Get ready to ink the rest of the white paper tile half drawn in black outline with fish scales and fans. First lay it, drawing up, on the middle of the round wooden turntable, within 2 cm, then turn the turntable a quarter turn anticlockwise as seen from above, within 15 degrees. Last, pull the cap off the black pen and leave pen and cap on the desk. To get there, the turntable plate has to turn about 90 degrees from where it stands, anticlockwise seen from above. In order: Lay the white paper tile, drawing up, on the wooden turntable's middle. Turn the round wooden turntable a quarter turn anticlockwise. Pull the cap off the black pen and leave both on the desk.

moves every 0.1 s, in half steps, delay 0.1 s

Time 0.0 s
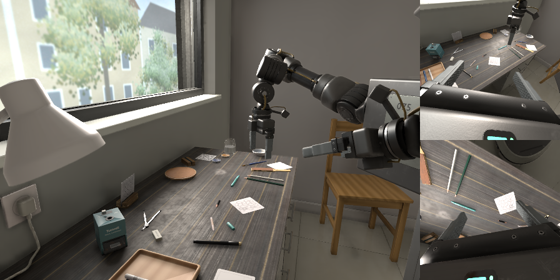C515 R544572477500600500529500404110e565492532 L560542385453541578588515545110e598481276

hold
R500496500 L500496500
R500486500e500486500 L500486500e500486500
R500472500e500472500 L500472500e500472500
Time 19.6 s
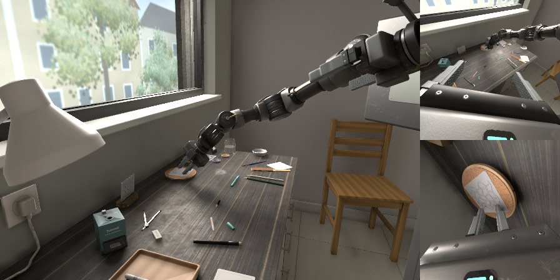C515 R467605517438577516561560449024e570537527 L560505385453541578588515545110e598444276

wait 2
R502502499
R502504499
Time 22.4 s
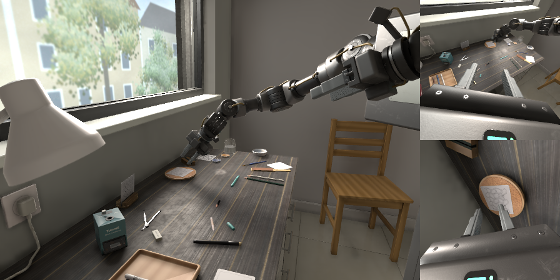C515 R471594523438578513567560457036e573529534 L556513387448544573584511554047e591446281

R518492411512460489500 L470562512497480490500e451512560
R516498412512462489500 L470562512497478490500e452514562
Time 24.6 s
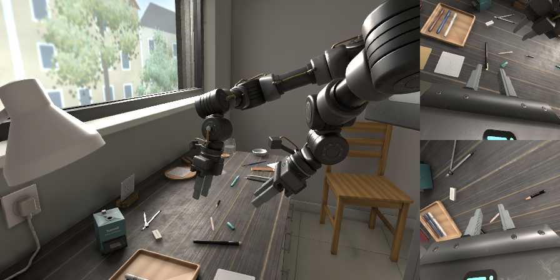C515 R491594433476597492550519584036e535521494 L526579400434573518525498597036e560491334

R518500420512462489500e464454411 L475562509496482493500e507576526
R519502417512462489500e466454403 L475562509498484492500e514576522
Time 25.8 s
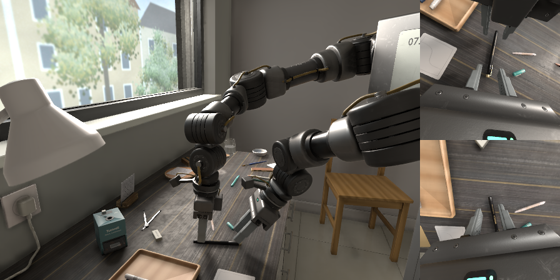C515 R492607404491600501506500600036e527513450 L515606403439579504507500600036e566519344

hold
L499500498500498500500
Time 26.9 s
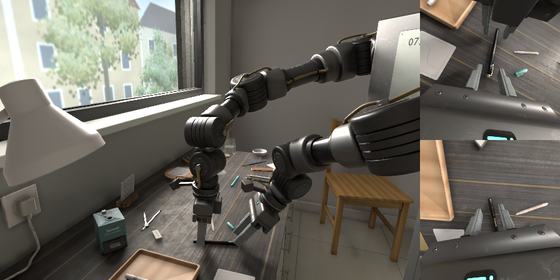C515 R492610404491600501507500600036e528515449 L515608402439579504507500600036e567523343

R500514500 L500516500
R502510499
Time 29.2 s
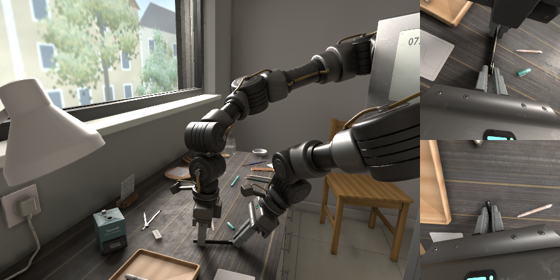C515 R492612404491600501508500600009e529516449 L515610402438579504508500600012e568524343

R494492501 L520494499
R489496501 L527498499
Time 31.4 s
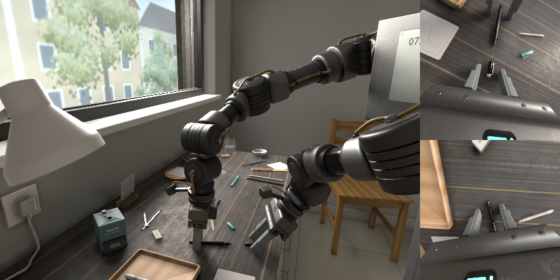C515 R489613404492600501508500600040e529517446 L526612401438579505508500600040e569527339

R507450501 L506452499
R518432500 L518432500
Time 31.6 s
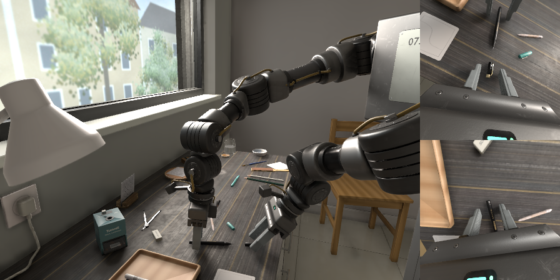C515 R489611404492600501508500600040e529516447 L526610401438579505508500600040e568526339

R533422498 L532422496
R544424497e485450540 L543424495e493480504
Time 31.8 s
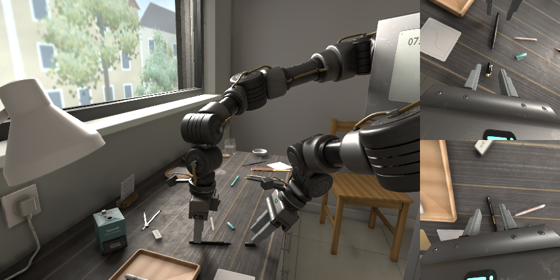C515 R490605404491600501508500600040e527512450 L527604401438579505508500600040e568525338

R547432495e487442530 L546432496e487466518
R544442497e487438518 L542440498e481444533
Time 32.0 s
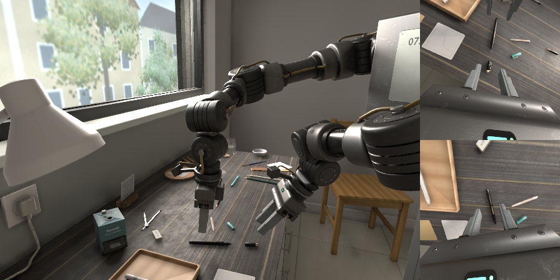C515 R494598404491600501508500600040e526508454 L531597401438579505508500600040e567523337

R533460498e492450511 L532458496e484446529
R521474500e496466505 L520474496e490460524
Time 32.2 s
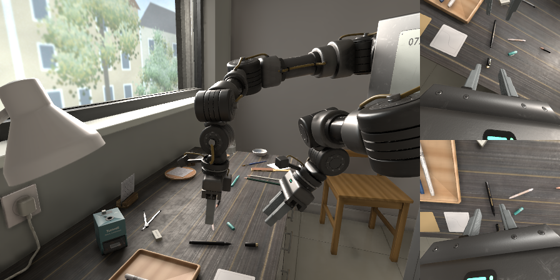C515 R499592403491600501508500600040e525502456 L535590401438578506508499600040e565519340

R511488499e498482501 L510488497e496480514
Le498490508
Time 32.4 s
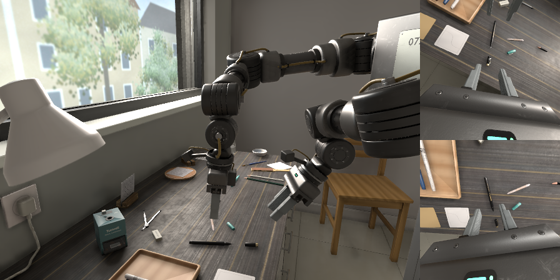C515 R501589404491600501508500600040e524498456 L538587401438578505508500600040e564514342

hold
hold
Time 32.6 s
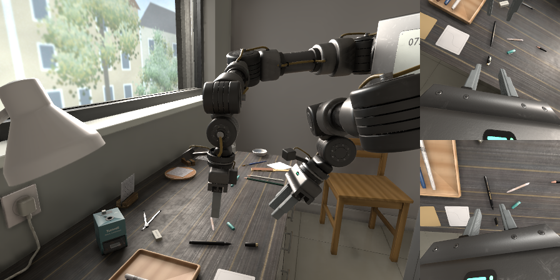C515 R502588403491600501508500600040e524497456 L538587401438578505508500600040e564513342

hold
hold
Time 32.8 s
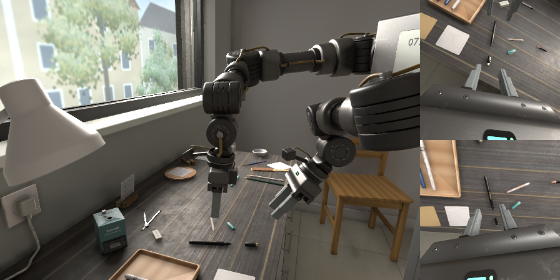C515 R502588403492600501508500600040e524497456 L538587401438579505508500600040e564513343

hold
hold
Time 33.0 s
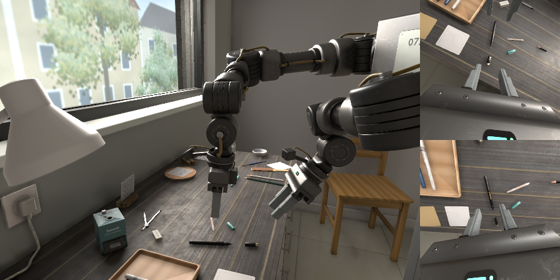C515 R502588403492600501508500600040e524497456 L538587401438579505508500600040e564513343

hold
hold
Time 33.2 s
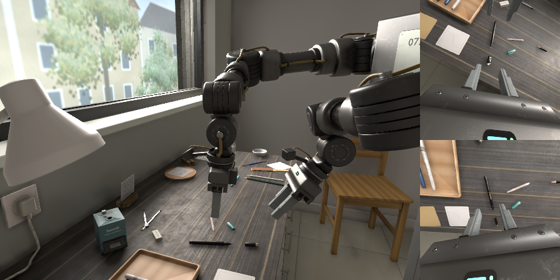C515 R502588403492600501508500600040e524497456 L538587400438579505508500600040e564513343

hold
hold
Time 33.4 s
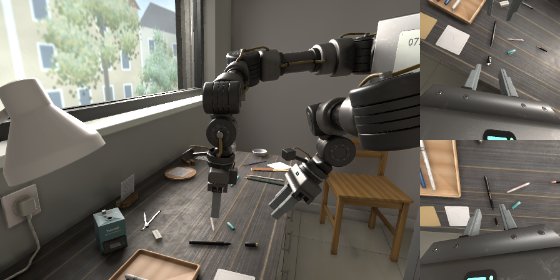C515 R502588403492600501508500600040e524497456 L538587400438579505508500600040e564513343

done
